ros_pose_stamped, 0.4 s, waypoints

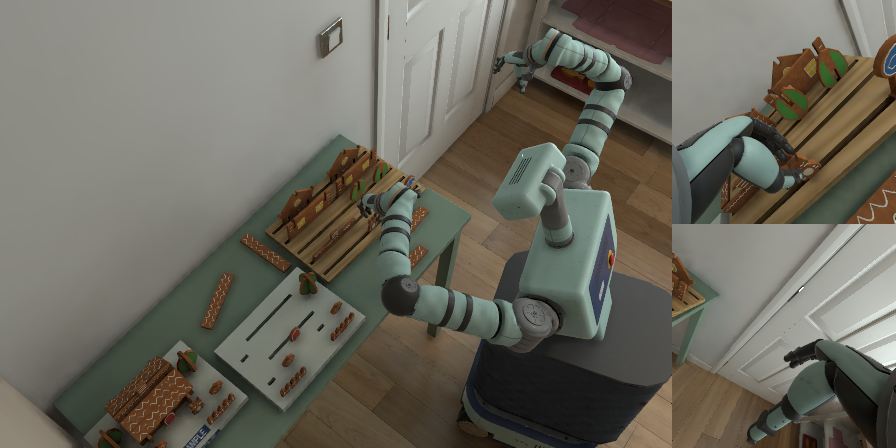R 378 -412 294, 0 0 -100, 87 -50 0, 81, tips 13 -10 103, 18 89 104, 3 90 105. L 609 7 78, 0 0 -100, -95 32 0, 21, tips 13 -23 104, 18 -56 105, 4 -56 106. Base. Camera 223 1004 1647, 25 -50 -83, -92 -40 -4
right_pose: {position: {x: 0.3785, y: -0.4119, z: 0.2943}, orientation: {x: -0.866, y: -0.500, z: -0.001, w: 0.001}}
right_gripper: {position: 0.0806}
right_thumb: {thumb_x: 0.0126, thumb_y: -0.0102, thumb_z: 0.1033}
right_index: {index_x: 0.0178, index_y: 0.0890, index_z: 0.1043}
right_middle: {middle_x: 0.0034, middle_y: 0.0895, middle_z: 0.1053}
left_pose: {position: {x: 0.6092, y: 0.0070, z: 0.0780}, orientation: {x: 0.581, y: -0.814, z: -0.002, w: 0.001}}
left_gripper: {position: 0.0207}
left_thumb: {thumb_x: 0.0127, thumb_y: -0.0226, thumb_z: 0.1040}
left_index: {index_x: 0.0180, index_y: -0.0557, index_z: 0.1049}
left_middle: {middle_x: 0.0035, middle_y: -0.0560, middle_z: 0.1056}
base: {forward: 0.0000, left: 0.0000, turn_left: 0.000}

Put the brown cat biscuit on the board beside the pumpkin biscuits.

right_pose: {position: {x: 0.3786, y: -0.4120, z: 0.2942}, orientation: {x: -0.866, y: -0.500, z: -0.001, w: 0.001}}
left_pose: {position: {x: 0.6094, y: 0.0071, z: 0.0578}, orientation: {x: 0.581, y: -0.814, z: -0.001, w: 0.001}}
left_middle: {middle_x: 0.0036, middle_y: -0.0561, middle_z: 0.1056}
base: {forward: 0.0000, left: -0.0001, turn_left: 0.000}
